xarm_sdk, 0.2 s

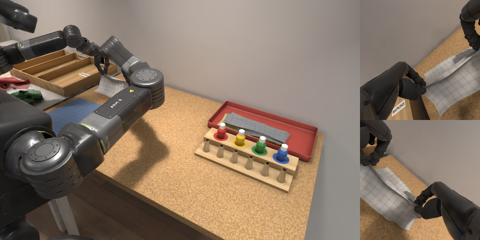R 653 90 885, 6 1 -100, 99 12 6, 0, tips 15 37 125, 23 52 126, 7 51 126, -10 43 56, -22 42 51. L 666 275 885, 7 -1 -100, -99 9 -7, 0, tips 15 -33 125, 23 -47 125, 7 -45 125, -10 -43 56, -22 -42 51. Base. Camera -99 -628 1380, 71 43 -56, 54 -84 3
right.set_servo_cartesian([652.6, 90.1, 885.0, 176.4, 0.0, 96.7])
right.set_gripper_position(0)
right.move_thumb(15.1, 36.7, 124.7)
right.move_index(23.3, 51.7, 125.8)
right.move_middle(7.1, 51.0, 125.9)
right.move_ring(-9.8, 43.2, 55.8)
right.move_little(-21.7, 41.6, 50.8)
left.set_servo_cartesian([666.4, 274.5, 884.6, -176.2, 0.0, -95.2])
left.set_gripper_position(0)
left.move_thumb(14.8, -33.1, 125.0)
left.move_index(22.6, -46.7, 124.5)
left.move_middle(7.2, -45.2, 124.5)
left.move_ring(-10.0, -43.4, 55.8)
left.move_little(-21.8, -41.6, 50.9)
base.move(0.0, 0.0, 0.0)

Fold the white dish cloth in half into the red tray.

right.set_servo_cartesian([654.9, 90.6, 904.7, 174.7, 0.0, 96.7])
right.move_thumb(17.2, 56.3, 117.5)
right.move_index(21.1, 42.4, 122.3)
right.move_middle(5.6, 41.7, 121.2)
right.move_ring(-9.9, 43.5, 55.6)
right.move_little(-21.0, 40.7, 51.5)
left.set_servo_cartesian([667.1, 274.9, 904.1, -174.9, 0.0, -95.7])
left.move_thumb(16.8, -53.2, 118.0)
left.move_index(20.4, -38.7, 121.2)
left.move_middle(4.9, -37.8, 120.3)
left.move_ring(-10.1, -43.6, 55.5)
left.move_little(-21.2, -40.7, 51.7)
base.move(0.1, -0.1, 0.0)
